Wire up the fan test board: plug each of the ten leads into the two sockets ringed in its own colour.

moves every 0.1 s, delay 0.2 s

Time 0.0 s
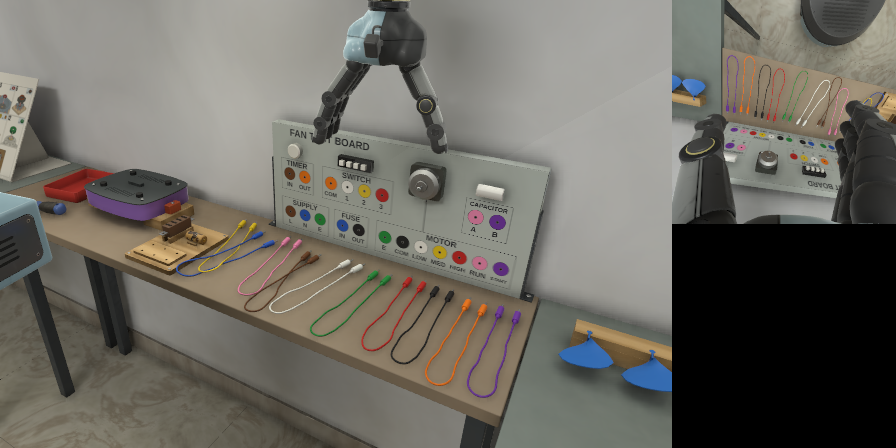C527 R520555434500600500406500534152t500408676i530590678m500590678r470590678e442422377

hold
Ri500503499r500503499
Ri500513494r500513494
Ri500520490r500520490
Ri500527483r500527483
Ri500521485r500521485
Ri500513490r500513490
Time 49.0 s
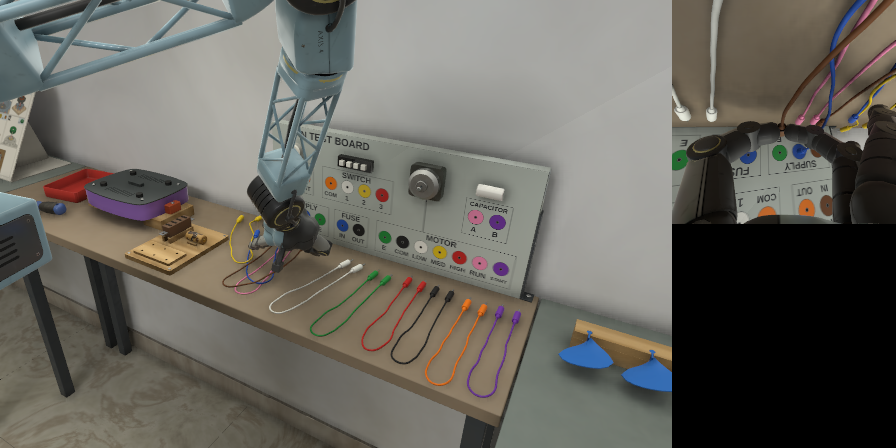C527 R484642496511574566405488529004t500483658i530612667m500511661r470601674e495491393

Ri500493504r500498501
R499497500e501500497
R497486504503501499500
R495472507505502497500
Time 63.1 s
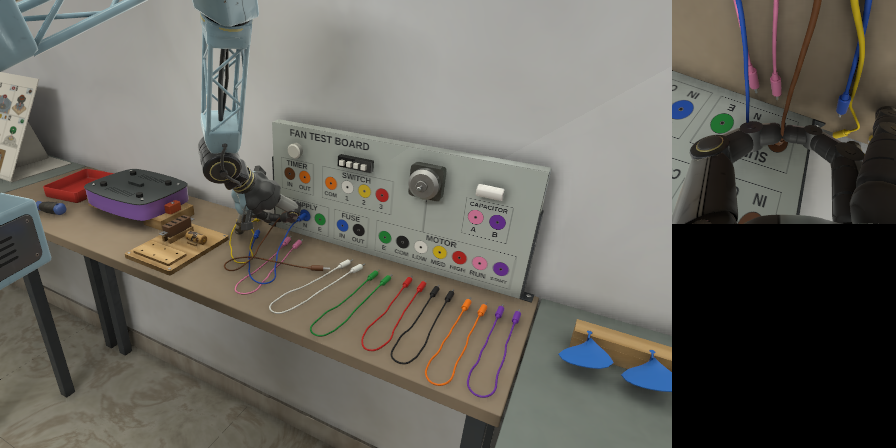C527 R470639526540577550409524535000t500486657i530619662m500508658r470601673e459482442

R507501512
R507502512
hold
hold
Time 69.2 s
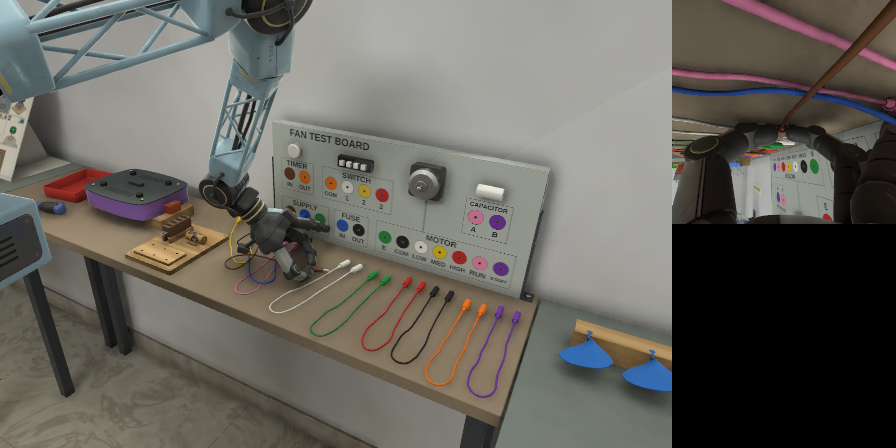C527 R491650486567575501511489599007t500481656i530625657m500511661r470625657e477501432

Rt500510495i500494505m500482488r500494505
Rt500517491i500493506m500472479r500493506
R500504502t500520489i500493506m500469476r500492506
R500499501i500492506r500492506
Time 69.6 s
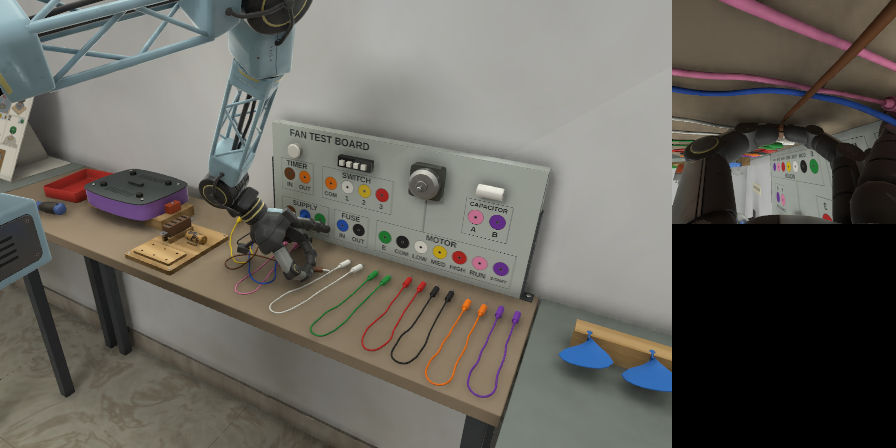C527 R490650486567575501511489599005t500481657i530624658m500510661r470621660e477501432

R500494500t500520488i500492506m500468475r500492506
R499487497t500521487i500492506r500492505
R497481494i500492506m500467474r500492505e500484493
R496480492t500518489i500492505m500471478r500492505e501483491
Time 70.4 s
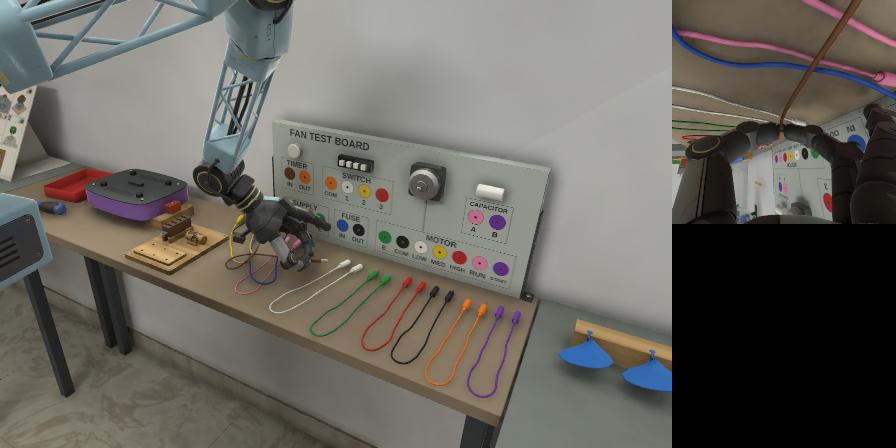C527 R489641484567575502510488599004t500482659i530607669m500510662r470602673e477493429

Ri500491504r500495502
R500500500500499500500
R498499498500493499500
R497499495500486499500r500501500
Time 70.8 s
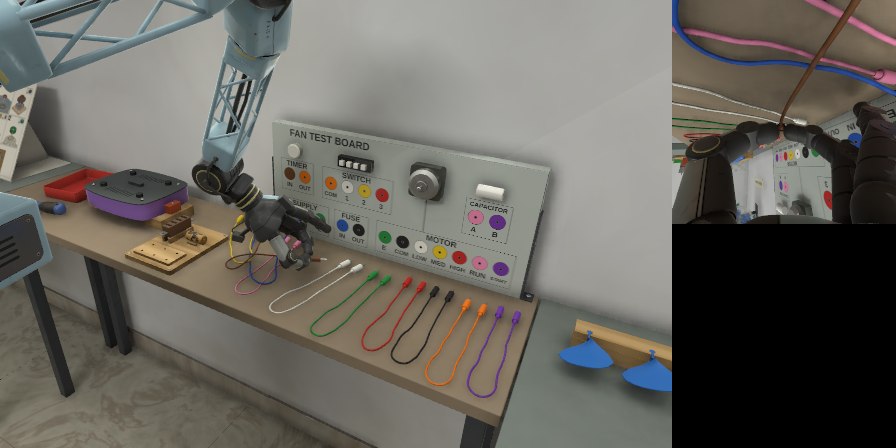C527 R489641483567575502510488599004t500482659i530595676m500510662r470593677e477492429

R496500493500482499500e505492489
R496500493500481499500t500512493m500481487e507493487
R496500493500480499500t500514492m500478485e507494486
R496500494501480499500t500516490m500475482
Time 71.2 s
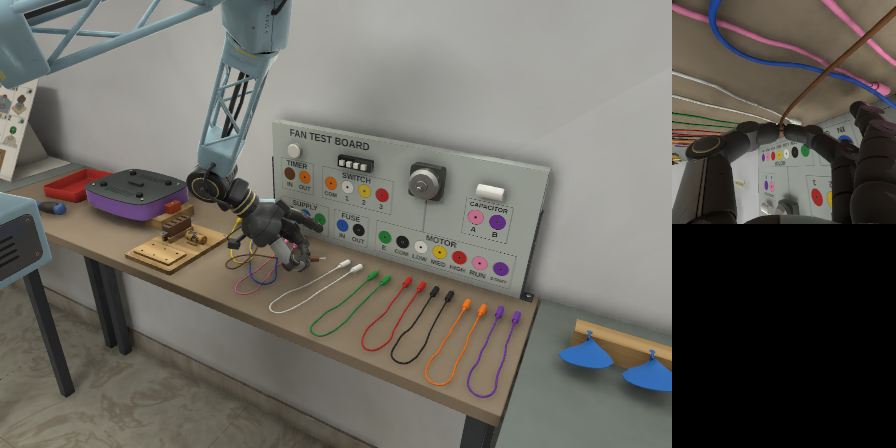C527 R488641482566574514491489599004t500482659i530595676m500510662r470594677e477490427

R496500492501481499500t500518488m500472479
R496500493501481499500t500520487m500469476
R496500493500480499500t500522486m500467473e511497480
R496500494501480499500
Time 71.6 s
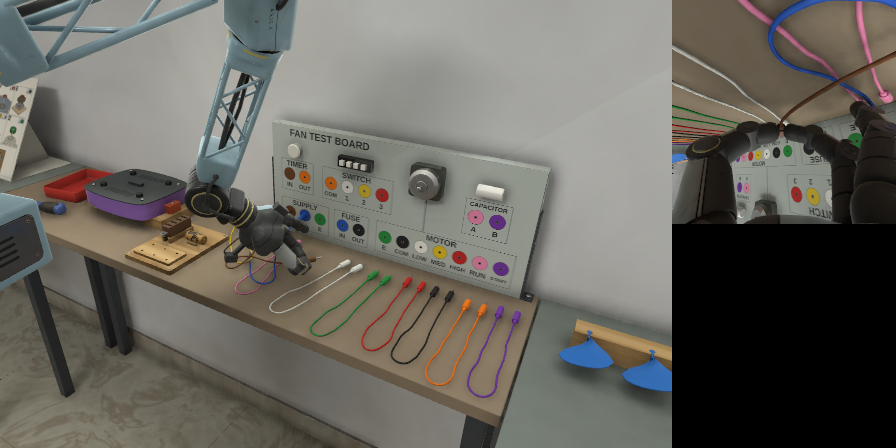C527 R486641479561573533464488593004t500482659i530595676m500510662r470594677e480487421

R497500493501480499500m500466473
R496500493501480499500t500522485
R496500494501481499500e514499474
R497501494501481500500
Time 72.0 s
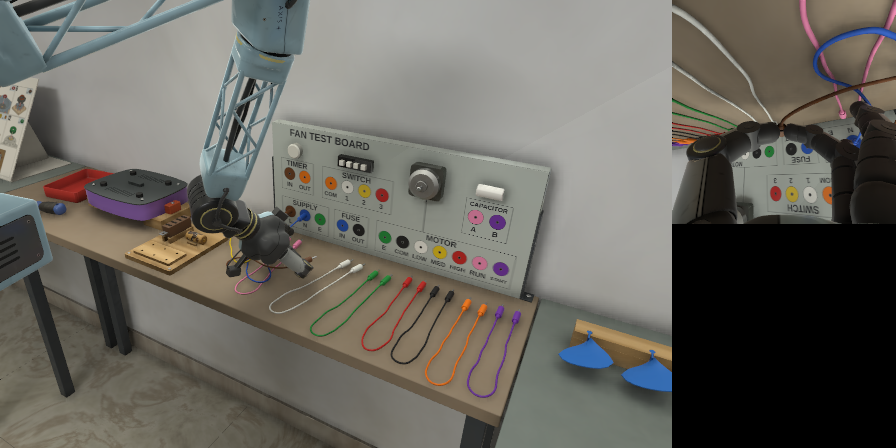C527 R484641477550571549439489579004t500483659i530595676m500510662r470594677e484486413

R498503495501480500500
R499505497501481500500
R502511502501485500500
R505517507501490500500e512519489
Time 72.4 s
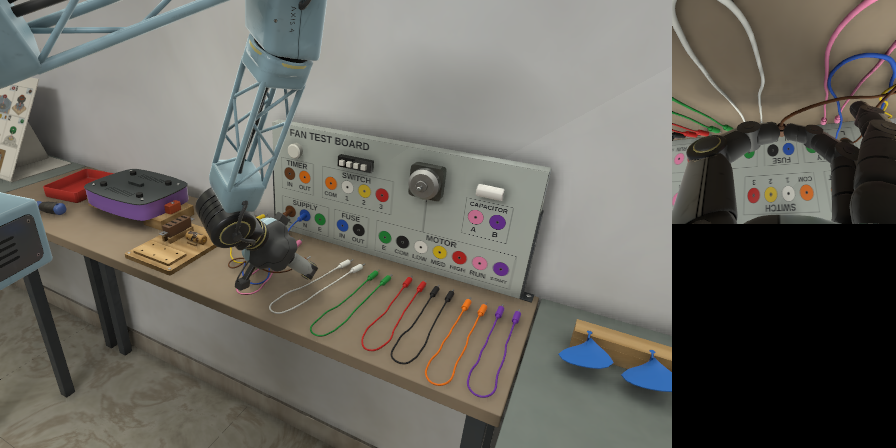C527 R482641476535570562420488559004t500483659i530595676m500510663r470594677e489485403

R505519508e510521496
R502516505r500500499e507518499
R501512502t500516490i500503499m500475481r500508496e502512505
Rt500504495i500512494m500495492r500520488
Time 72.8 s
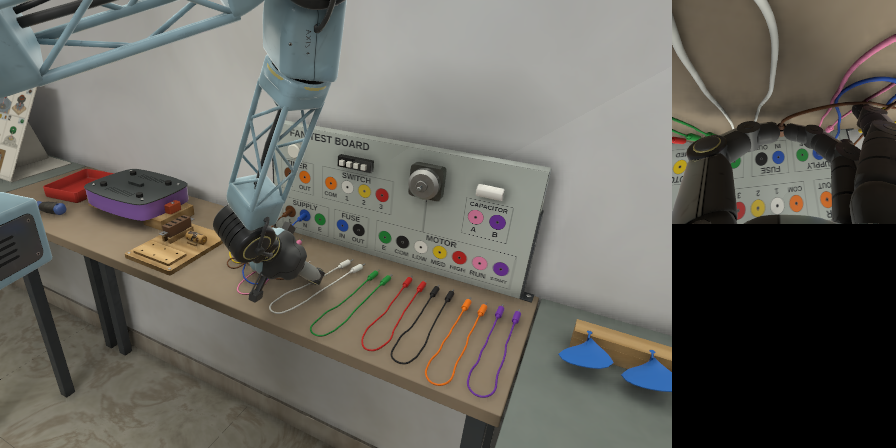C527 R484647478526570567414486549004t500483659i530598674m500510663r470594677e495492397

Rt500495499i500522486m500510497r500528482
Rt500493499i500515490m500512498r500522485
Rt500492501i500510493m500513500
Rt500496501i500512489m500506501
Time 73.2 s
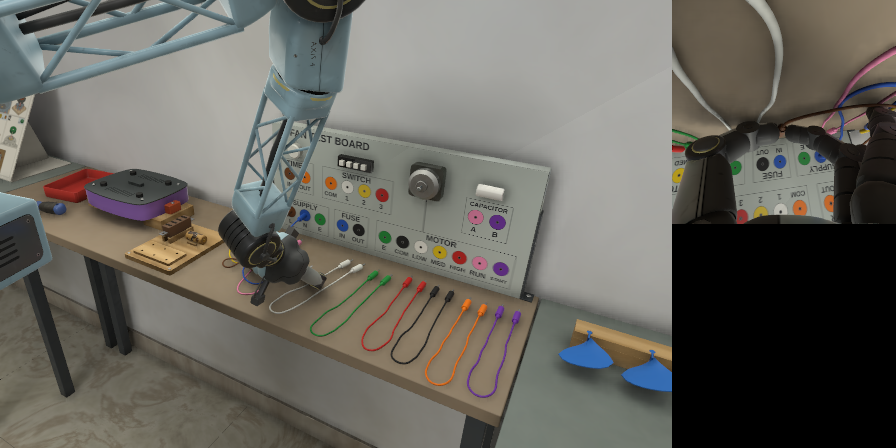C527 R484649478525570567414484549009t500481657i530615664m500514659r470618663e496494396

Rt500498500i500511490m500501500
R500499500i500509491r500502498
R500492500i500501500m500499500
R500484500i500496504
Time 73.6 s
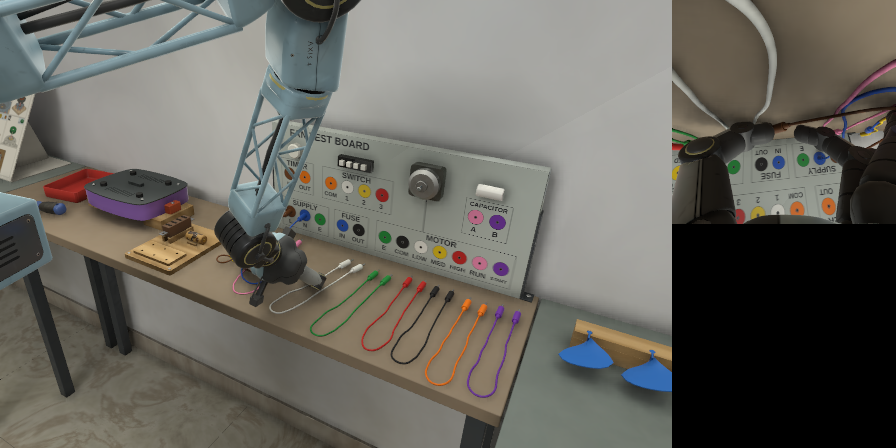C527 R483649478527570566414487549023t500476658i530628653m500522660r470623659e495494399

R500477501498500501500t500501500i500495505
R499474501497499502500e488467497
R500471501496499502500e485463496
R500472500496499502500e485465496
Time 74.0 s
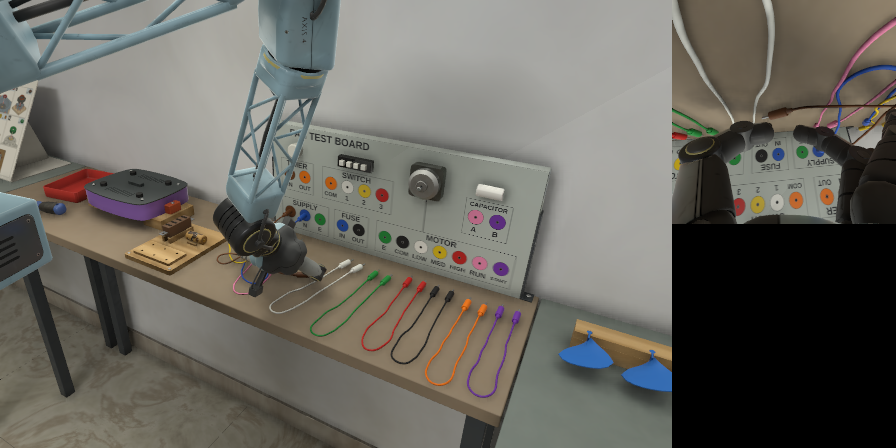C527 R483643478527571565414488549023t500476658i530626656m500522660r470623659e492488399

R500482500497500502500
R500493501
hold
hold
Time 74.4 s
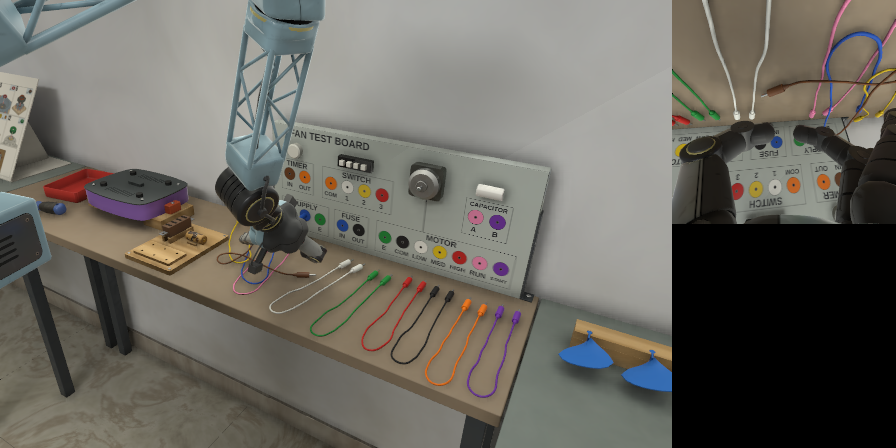C527 R483634478525575562414488549022t500476657i530625656m500522660r470623659e487474398

R499500501500506500500
R499500502500513500500
R498501503500517499500
R498501502500517499500e487501527
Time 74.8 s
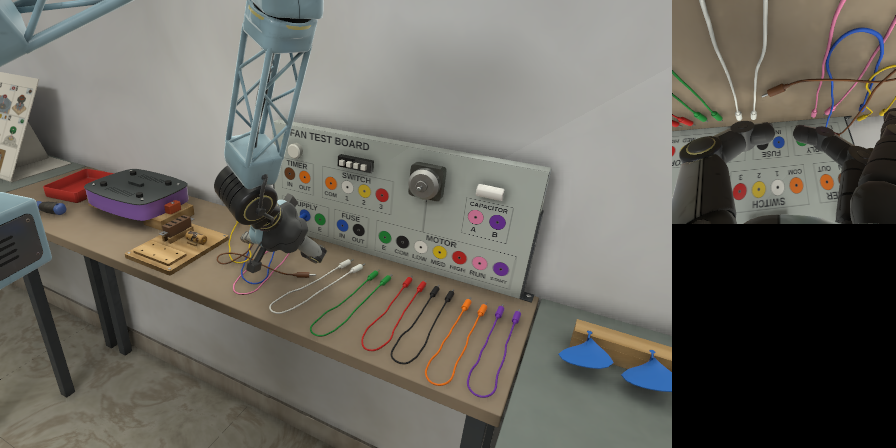C527 R483634478528575561417487554022t500476657i530625656m500522660r470623659e486474399

R499501501500517499500
R499500502500518500500
R498500502500518500500e485501526
R498500502499518499500e486502524
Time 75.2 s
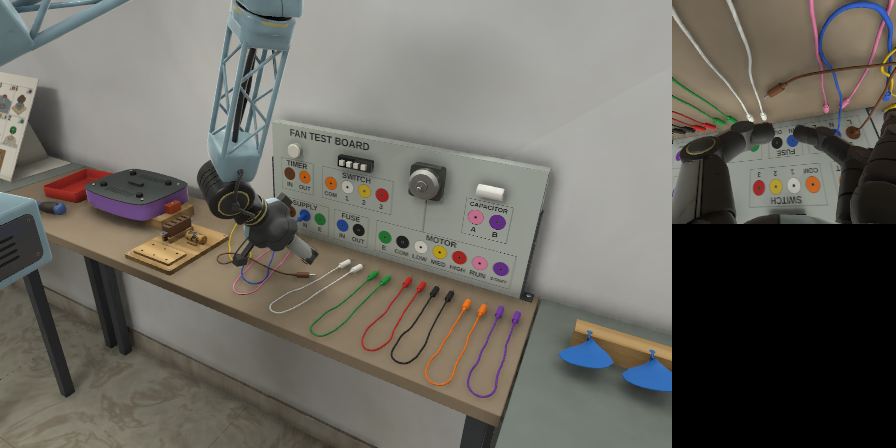C527 R484634479542574552432487572022t500476657i530625657m500522660r470623659e481474409

R499501502499518499500
R499500503500518499500
R498500503500518499500
R498500502500517500500
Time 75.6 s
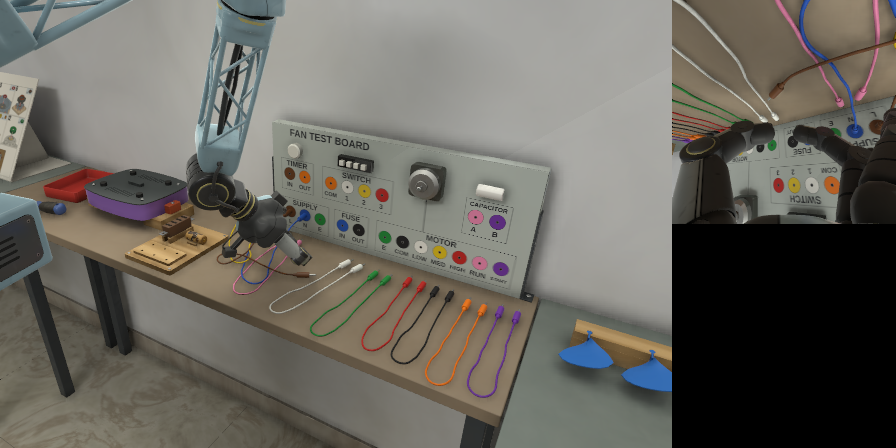C527 R483634479554574540452488587022t500476657i530625657m500522660r470623659e475475418

R498500502499516500500e490504516
R499500502499515500500
R499500501500510500500
R499500501
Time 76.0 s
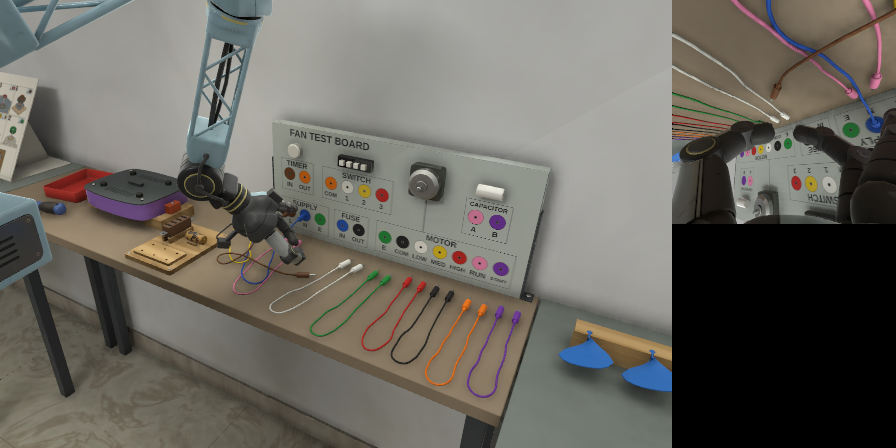C527 R483634480562574526474488596022t500476657i530625657m500522660r470623659e471476426

hold
hold
R500512500499500500500
R501523499499501500500
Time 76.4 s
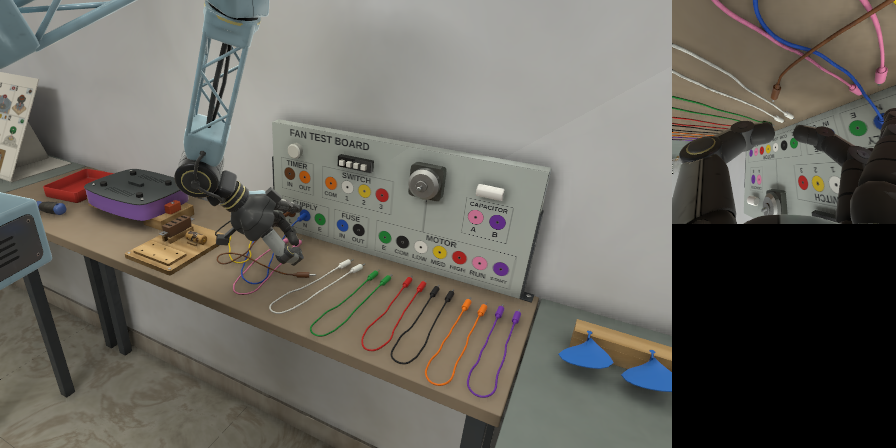C527 R483634480563574522480488597022t500476657i530625657m500522660r470623659e469477428

R501529499499502500500e507528510
R502527499500502500500
R501522498
R501518499
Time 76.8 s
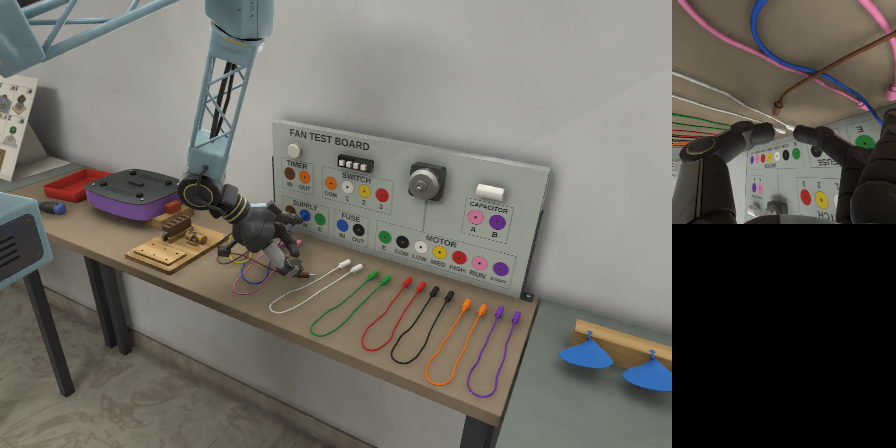C527 R483643480564574520482489598022t500476657i530625657m500522660r470623659e470484431

R499515500
R499512500500500500500
R500507500
Rm500499500r500502498
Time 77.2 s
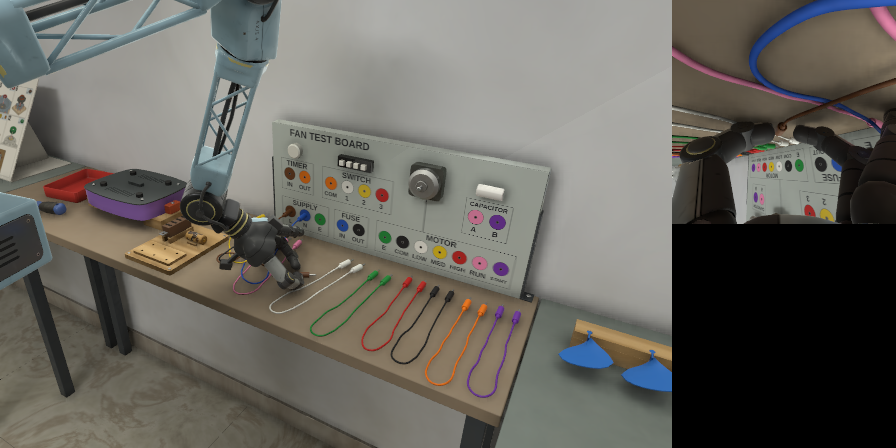C527 R483650479564574520482489598021t500477657i530625657m500522660r470623659e472492434

Rt500503502m500495500
hold
R499505501m500495500
Rt500503501m500495500
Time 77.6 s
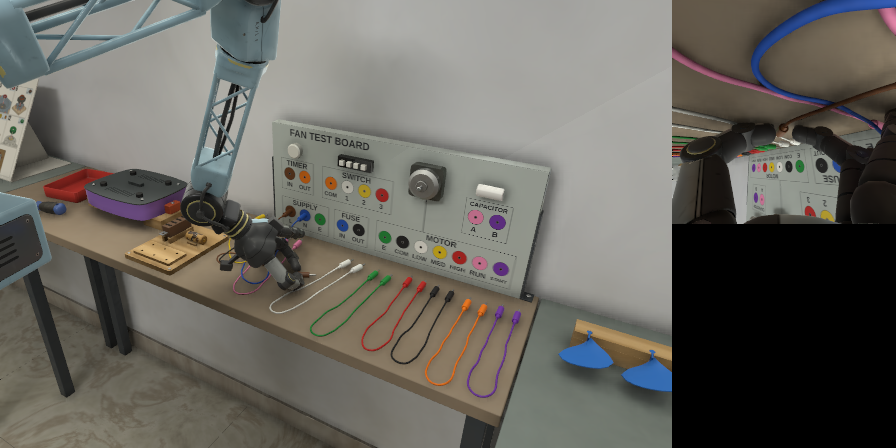C527 R483650479564574519482490598017t500478656i530626656m500519660r470622659e472492434

Rm500495500
Rm500495500
Rt500503502m500495500
Rt500499502m500500501
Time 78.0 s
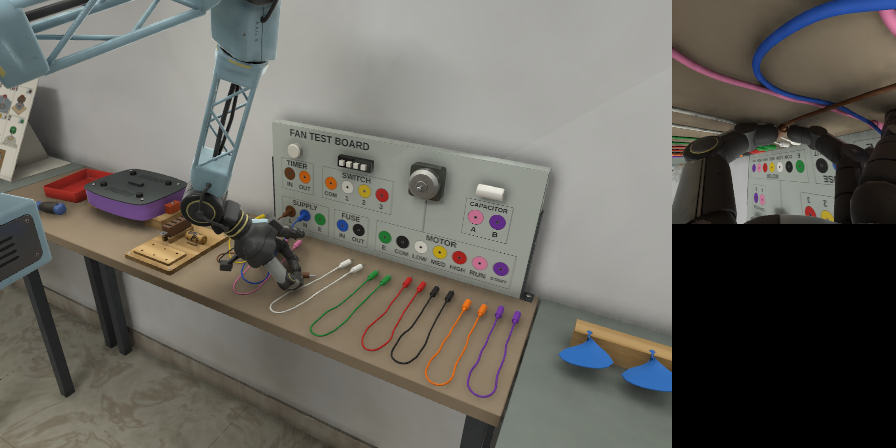C527 R483650479564574519482490598009t500481656i530626656m500513660r470622660e472492434

Rt500502500i500497503m500495497r500502498
Ri500495505m500494497r500500499
R499499501i500494505e502501498
R499493500t500503500i500496504m500495498r500501499e501495496
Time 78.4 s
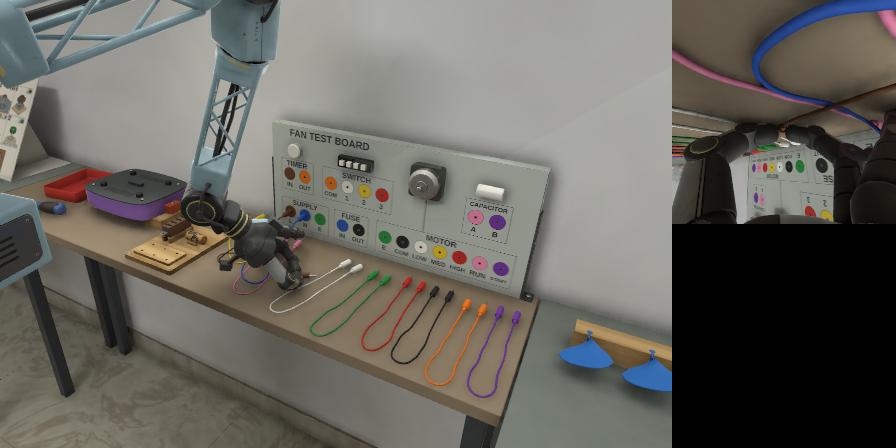C527 R483650479564574520482489598006t500481656i530625656m500511660r470621660e472492434

R498486497t500504499i500497503m500494497r500502498e499488495
R496481494t500505499i500495504m500493497r500502498e497483494
R496480493t500505498i500497502m500492496r500501499e496481494
R497483493t500506497i500497502m500491495r500501499e497484494
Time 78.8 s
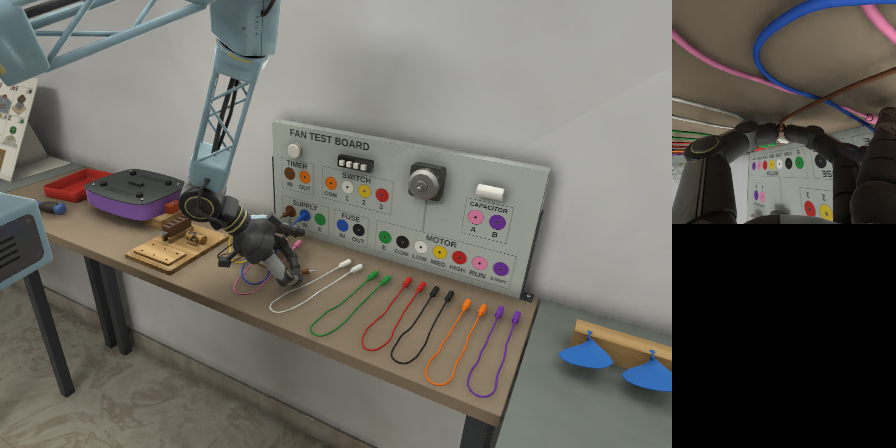C527 R482647479564574520482489598005t500481657i530621660m500510660r470617664e472490433

R498490495t500507497i500499500m500490495r500501500
R499496498i500501499m500489494r500500499
Rt500508496i500502499r500499500
Ri500502498m500487493r500495504
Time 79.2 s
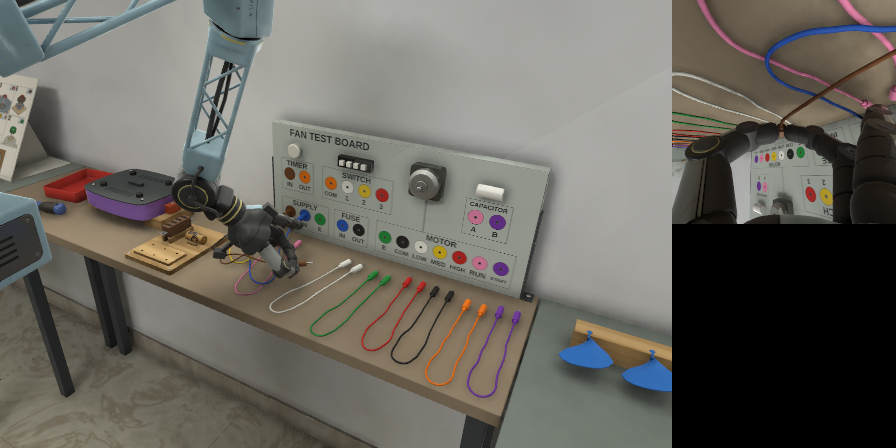C527 R481641476564574520482489598005t500482658i530610669m500510660r470614666e471483430

R500498500t500509495i500501499m500486492r500492505
R499487501500499500500i500498501
R498473502500497500500t500510495i500494504m500485491r500497502
R496459506500493500500i500493504m500484490r500494503e489461483
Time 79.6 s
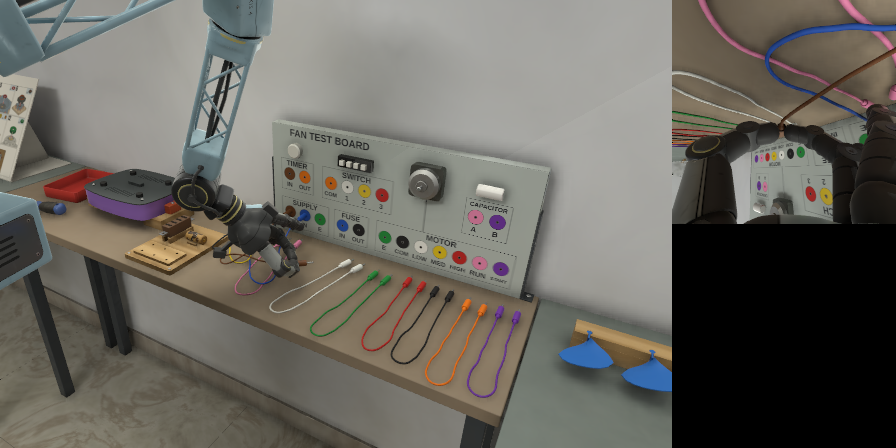C527 R481640476564574520482489598005t500482658i530611668m500510661r470607670e471483430

R494455509500490500500e488457479
R491464515500486501500t500511493i500495503m500483489e489464482
R488476519500483501500t500512493i500495503m500482489r500495502e492476487
R485486521500481501500i500496502m500481488r500498501e496486490
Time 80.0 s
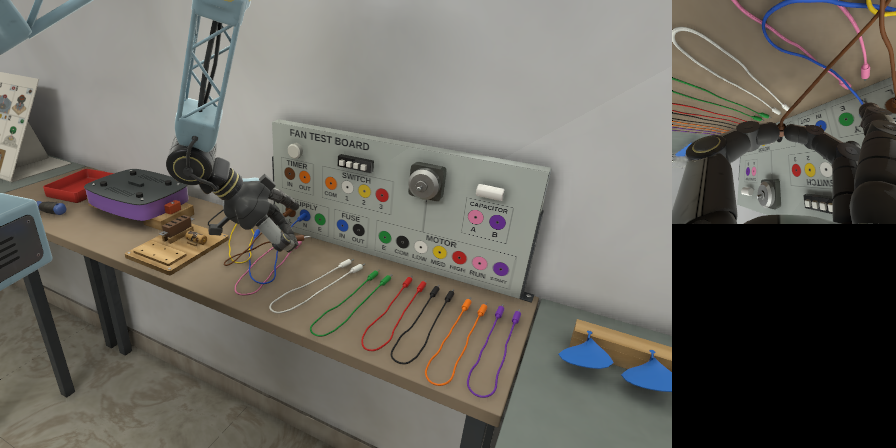C527 R479624479561574527471489595005t500482658i530604672m500510661r470601674e467469425

R483489521501481500500i500499500r500501500e498490492
R480489520501481500500t500513492i500501499m500480487r500503499e498491493
R478488521501481501500i500503498m500479486r500503498e498490492
R478488521500481501500t500514492r500503498e499490491
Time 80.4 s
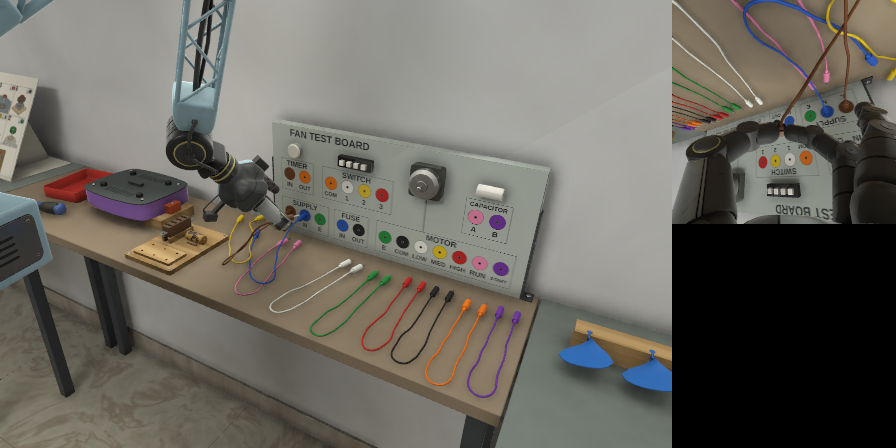C527 R473618488552575542448489585004t500482658i530600674m500510661r470600674e464461420

R478489520500481501500t500514491i500502499m500478485
R480489523500480501500t500515491m500477485
R484489526501481501500
R494491533501484501500t500516490i500499500m500476483
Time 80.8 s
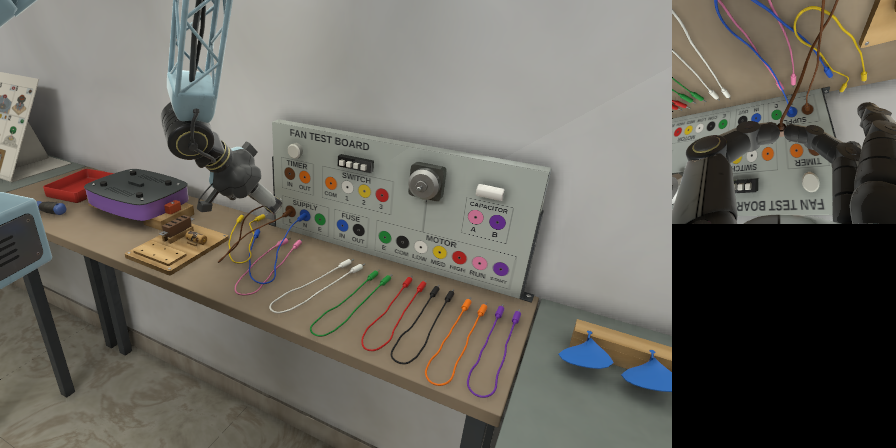C527 R463614497538575554427488568004t500482659i530603672m500510661r470603672e463457418

R506495538501487501500e505505499
R513498538500492500500i500499501m500475482r500499501e504508503
R516499533500496500500e502509507
R515499528t500517489i500498501m500474481r500498501
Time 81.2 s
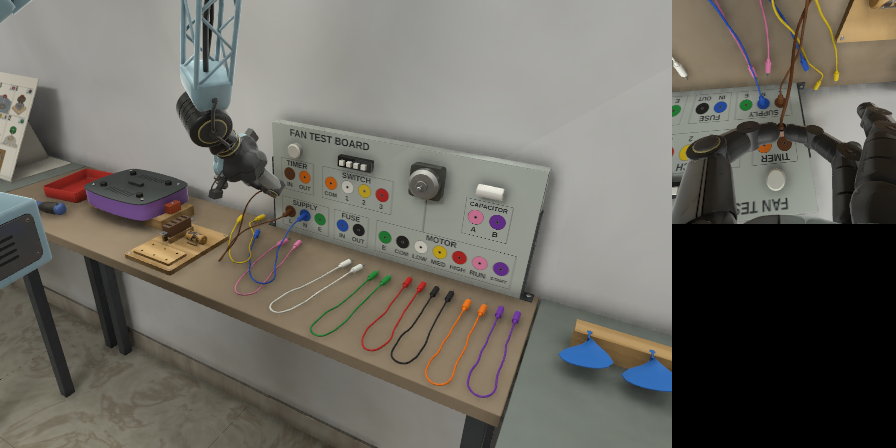C527 R462611511525575561415487550004t500482659i530602672m500510661r470603672e463456417

R514499523t500518488m500473480r500497501
R508500514i500497501r500497501
R504500505t500515490i500494503m500477483r500494503
Rt500512493i500492504m500481488r500492504
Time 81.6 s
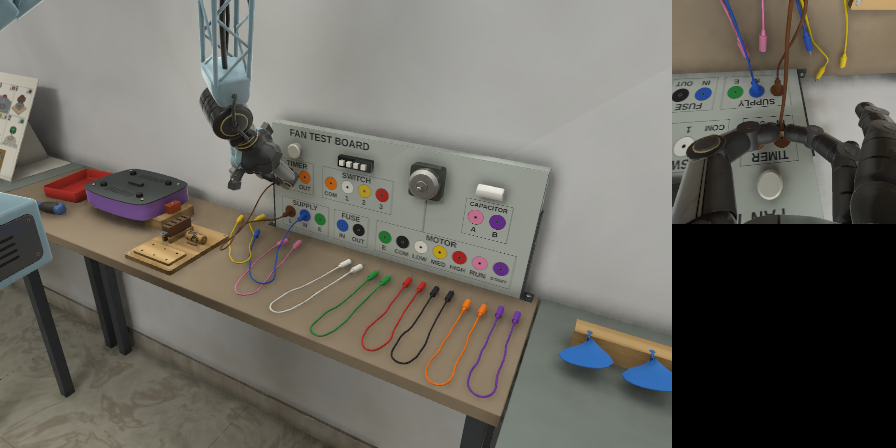C527 R467611522524575561414487549004t500482659i530600674m500510661r470600674e462459420

Rt500510494i500494503m500484490r500494503
Ri500498501r500498501
hold
hold
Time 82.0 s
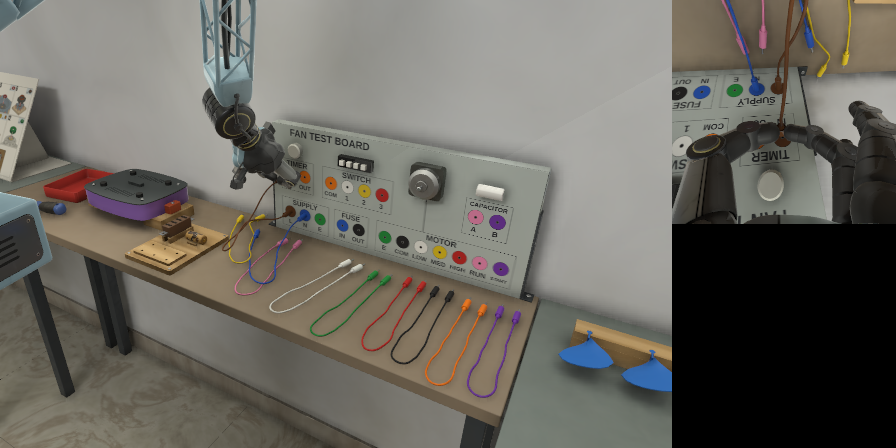C527 R468611522524575562414487549004t500482659i530593677m500510661r470593677e462459421

hold
R500499503501501500500
R500499505
R501499507
R503500506
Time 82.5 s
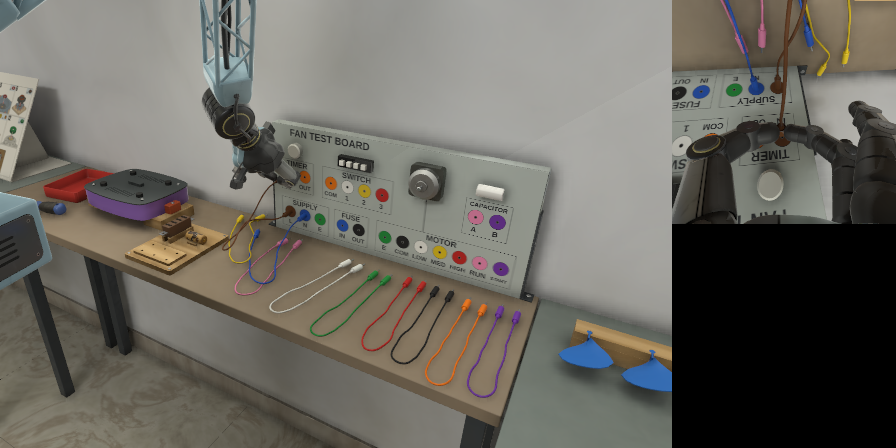C527 R468610523524575562414487549004t500482659i530593677m500510661r470593677e462459421

R503500506
R503500505
R502499505
R502500504
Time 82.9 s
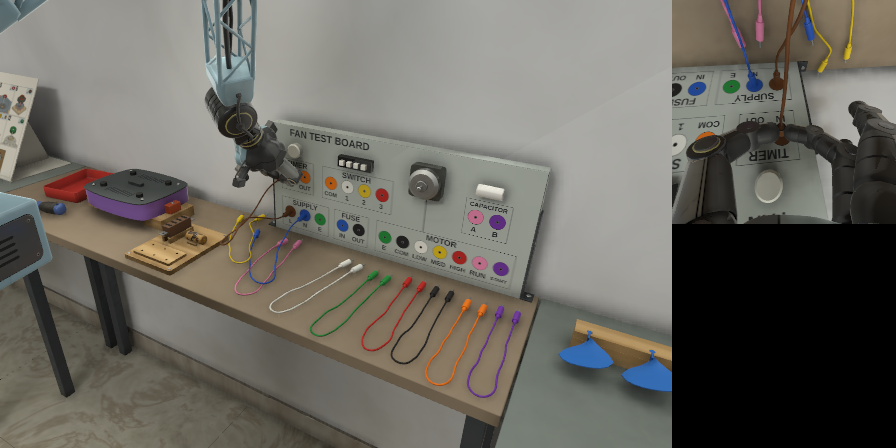C527 R469610526524575562414487550004t500482659i530593677m500510661r470593677e462460422

R502500505t500512492i500501499m500481487r500501499
R503500505t500514491m500478484
Rt500516490m500475482
R501500502t500518488m500472479
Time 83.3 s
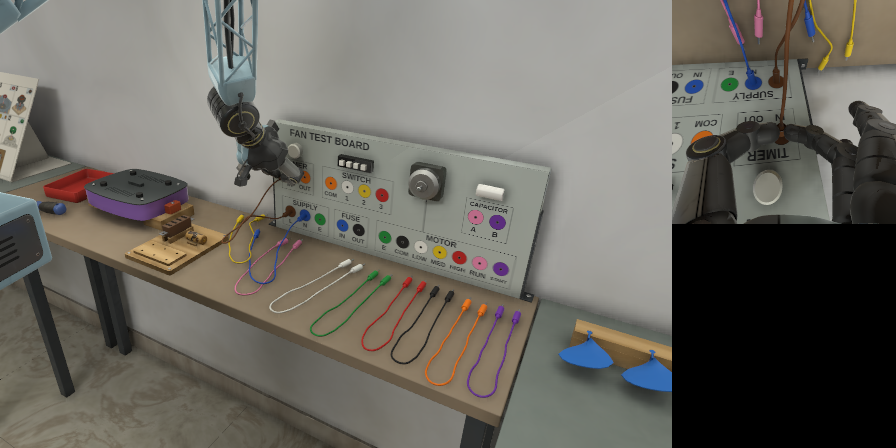C527 R470610527524575562414487550004t500482659i530594677m500510661r470594677e461460423

R501500502t500520487m500470477
Rt500521486m500469475
hold
Rt500516490m500475482
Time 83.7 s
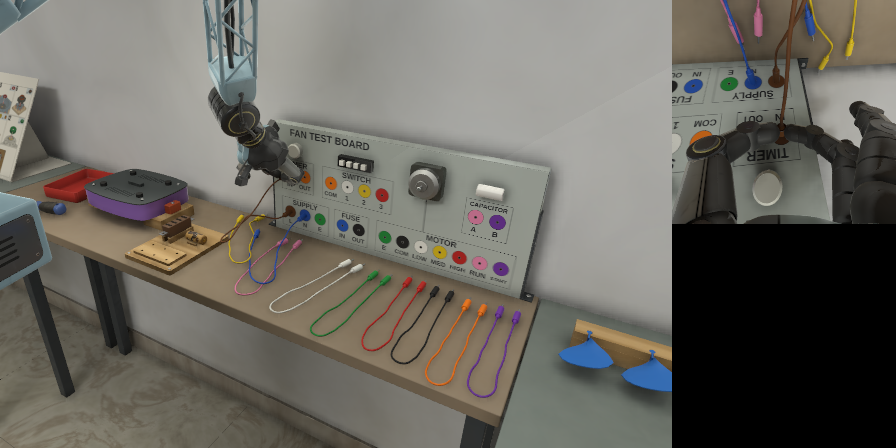C527 R470610527524575562414487550004t500482659i530594676m500510661r470594676e461461424

R500500501t500506497m500491495
R500501500t500499500m500500501
R499502498500497500500m500501500
R499502497500494500500t500499500
R499503495501490500500t500498500m500502500e521509483
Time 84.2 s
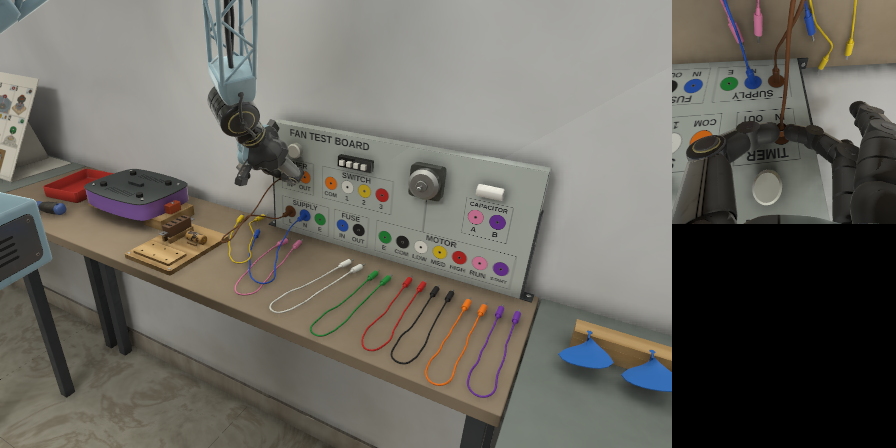C527 R470611527524575562414487550005t500482659i530594676m500510661r470594676e461461424

R498504495501489500500t500496500i500502499m500504500r500502499e525512481
R499506496500492500500t500494499i500514493m500508499r500514493e519511486
R499505499t500497499i500517491r500520489e510508495
Rt500500499i500520488e504504499
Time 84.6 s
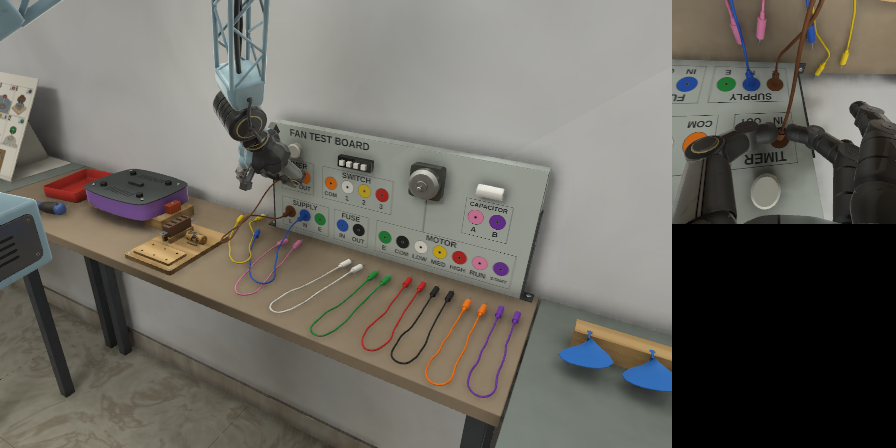C527 R469612526517574565409487539009t500480659i530595676m500512661r470595676e467463418

R499501500t500502500i500517488r500515490
Ri500512491r500512491
Rt500505501i500507494m500496500r500509493
Rt500505500m500495500
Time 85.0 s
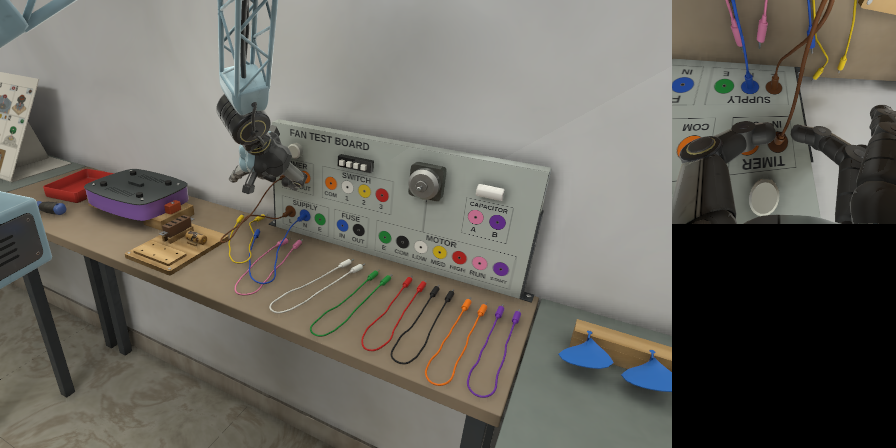C527 R469613525515574565408487537017t500478658i530619661m500519660r470619662e470465417

R500499500t500505500i500502498m500495500
Rt500504500m500495500
Rt500503500m500495500
Rt500504500m500495500
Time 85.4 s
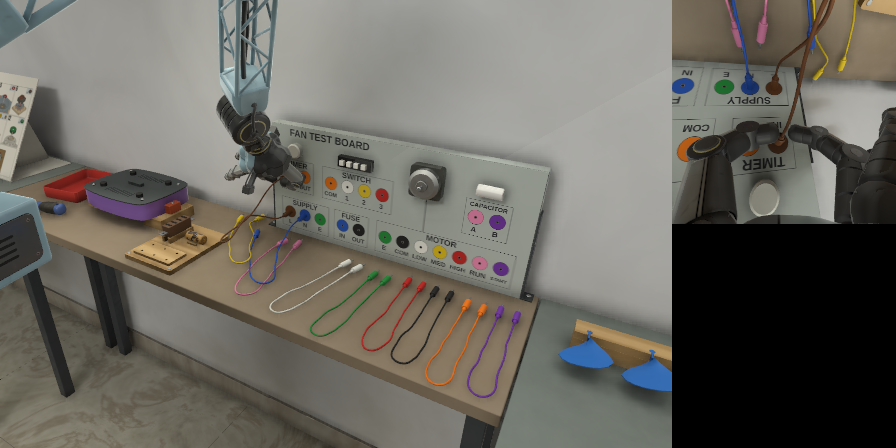C527 R469613525515574565408487537009t500482658i530624657m500515660r470624657e470465417

Rt500500499m500498500
Rt500503498i500498502m500495497r500499501
Rt500506496i500493506m500490494r500495504
Rt500508495m500487492r500492507
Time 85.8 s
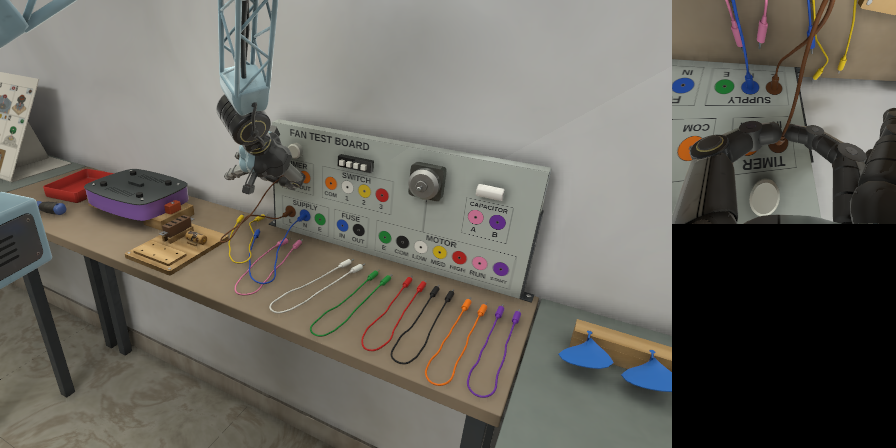C527 R469613525515574565408487537002t500485659i530625657m500510661r470625657e470465417

Ri500492506r500493506
Rt500508496i500492506r500492506
R500500501i500492506m500488493r500491506
R501500502i500492505r500493505
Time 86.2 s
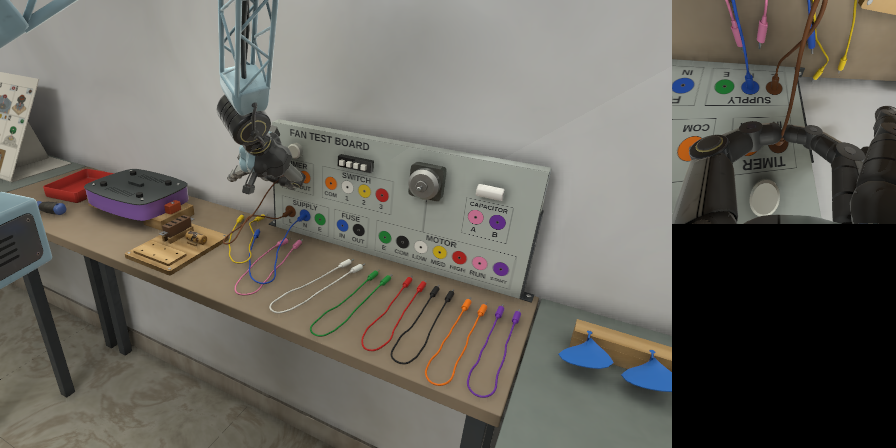C527 R469613526515574565408487537000t500485657i530617663m500508659r470618663e470465417

R501500503t500508496i500492505r500492505
R502500505t500509495i500492505m500486492r500492505
R504499507t500510495i500492505m500485491
R505499509i500493504r500495502
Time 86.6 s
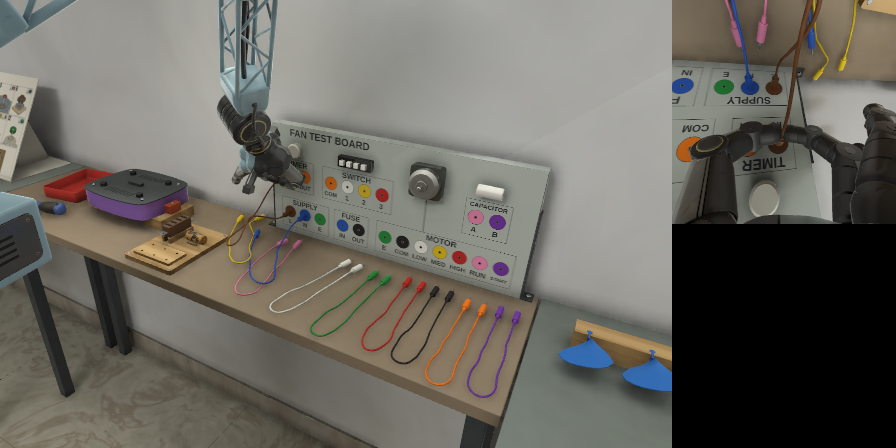C527 R469613526515574565408487537000t500486657i530607670m500508659r470608670e470465418

R506499509t500510495r500497502
R505500508r500496502
R505500508i500498500r500496502
R506500509r500499500
